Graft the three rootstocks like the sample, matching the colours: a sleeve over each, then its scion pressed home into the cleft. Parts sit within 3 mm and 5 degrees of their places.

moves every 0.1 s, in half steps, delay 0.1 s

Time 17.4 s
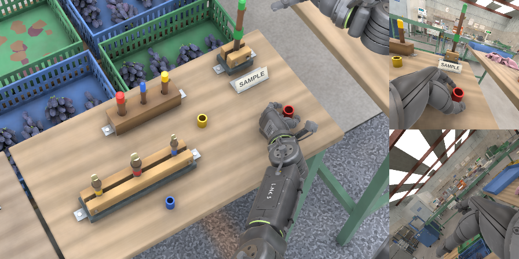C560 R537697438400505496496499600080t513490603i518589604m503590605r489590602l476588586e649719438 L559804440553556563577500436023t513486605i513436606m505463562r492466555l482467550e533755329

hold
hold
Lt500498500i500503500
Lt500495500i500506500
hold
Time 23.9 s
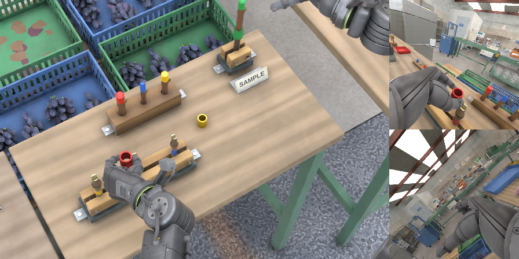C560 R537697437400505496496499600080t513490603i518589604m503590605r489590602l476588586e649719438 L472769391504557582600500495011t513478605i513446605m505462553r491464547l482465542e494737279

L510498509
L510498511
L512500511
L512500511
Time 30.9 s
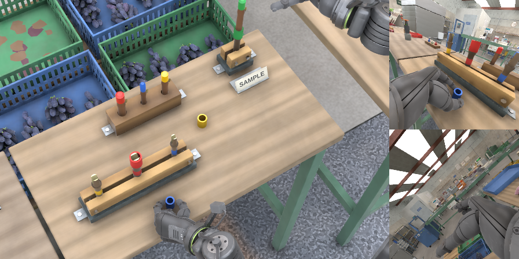C560 R537697437400505496496499600080t513490603i518589604m503590605r489590602l476588586e649719438 L493804383497559580600500504010t513477605i512445606m506464562r492467555l482467550e511755278

Lt500495500i501507500
Lt500496498i500505498
Lt500491497i501509496m500500498r499499499l500500499
Lt501487495i502513494m500500497r500500497l501500498
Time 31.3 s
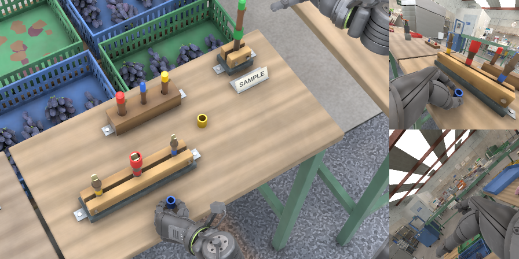C560 R537697437400505496496499600080t513490603i518589604m503590605r489590602l476588586e649719438 L493804383497559580600500504007t513476605i513448606m506464562r492467555l482467550e511755278

Li502512496
L499498498m500500497r500500498l501500498
L499492498m500500497r500500498l500500498
L497482499t502488497r500500498l500500498
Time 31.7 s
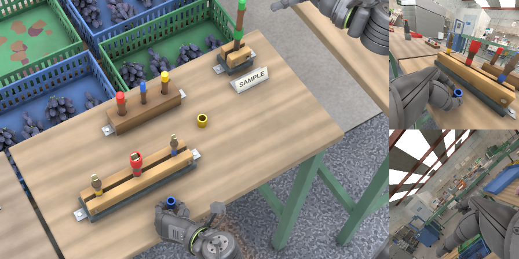C560 R537697437400505496496499600080t513490603i518589604m503590605r489590602l476588586e649719438 L493804383497559580600500504006t512474604i513448605m506464559r492467552l483467547e511755278

L499466503
L499448509i502513496m500500497r500500498l500500498e480482503
L497430522500504500500
L495414535
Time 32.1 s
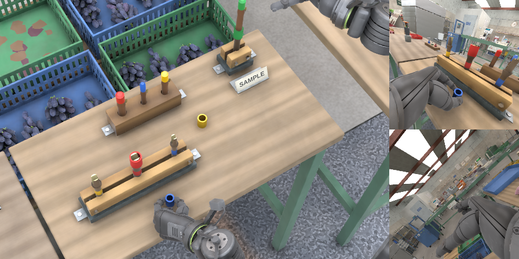C560 R537697437400505496496499600080t513490603i518589604m503590605r489590602l476588586e649719438 L493798383497559580600500504006t513475604i513448606m506463556r492467550l482467545e509753278

L494404551500506500500m500499498r500499498l500499499
L493400560500508500500e464474544
L494404561500508500500e466474550
L494412557500508500500e469474551
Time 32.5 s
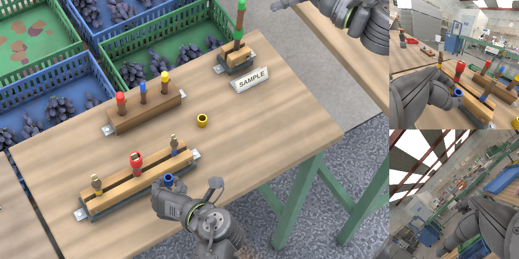C560 R537697437400505496496499600080t513490603i518589604m503590605r489590602l476588586e649719438 L492784391499560580600500501007t513475604i513448606m506463553r492466548l482466544e504749283

L494424551r499499499l500499499e476478546
L495436542500504500500
L496450531
L497462522500502500500
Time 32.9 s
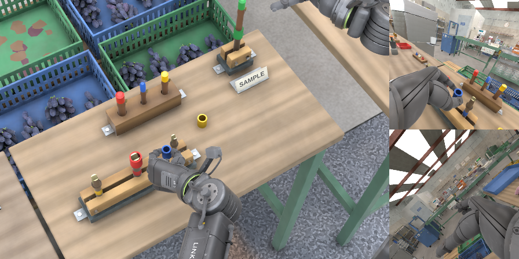C560 R537697437400505496496499600080t513490603i518589604m503590605r489590602l476588586e649719438 L491773399502560580600500498007t513475604i513448606m506462553r491465547l482465543e500746290

hold
Lm500500499r500499500
hold
hold
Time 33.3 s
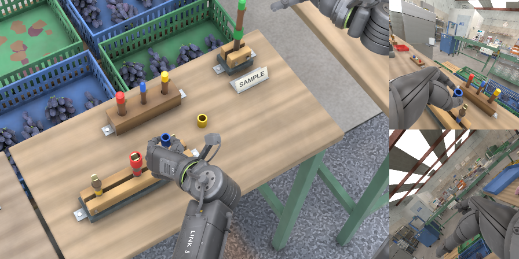C560 R537697437400505496496499600080t513490603i518589604m503590605r489590602l476588586e649719438 L491769402502560580600500497007t513475604i513448606m506462553r491465547l482465543e500745292

L501498497
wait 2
L502498499
L505498502
L506498506
L510500509
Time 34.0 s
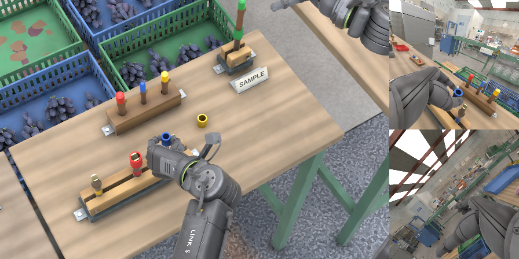C560 R537697437400505496496499600080t513490603i518589604m503590605r489590602l476588586e649719438 L491769402502560580600500497007t513475604i513448606m506462552r491464547l482465543e500746292

L510500509
L510500511
L510498511
L510498511
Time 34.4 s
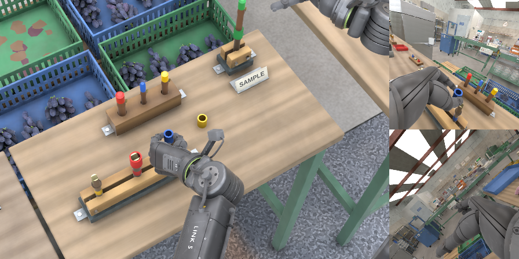C560 R537697437400505496496499600080t513490603i518589604m503590605r489590602l476588586e649719438 L493769404502560580600500497007t513475604i513448606m506462552r491464547l482465543e501746294

L510498509
L510500509
L509502507
L509504507
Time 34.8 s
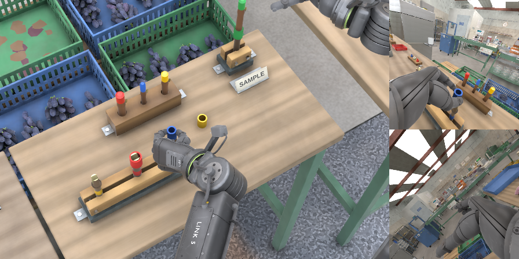C560 R537697437400505496496499600080t513490603i518589604m503590605r489590602l476588586e649719438 L494769406502560580600500497007t513475604i513448606m506462552r491464547l482465543e502747296

L506508504
L504510501
L502514499e501500502
L501514497
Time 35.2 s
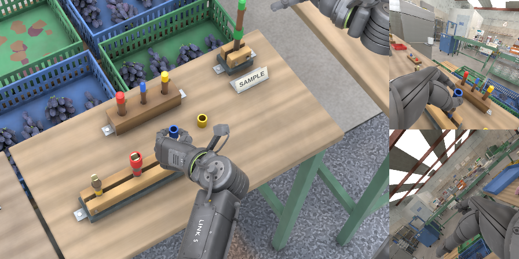C560 R537697437400505496496499600080t513490603i518589604m503590605r489590602l476588586e649719438 L495771407502560580600500497007t513475604i513448606m506462552r491464547l482465543e503748297

L501514497
L501514497
L501514497
L501514497
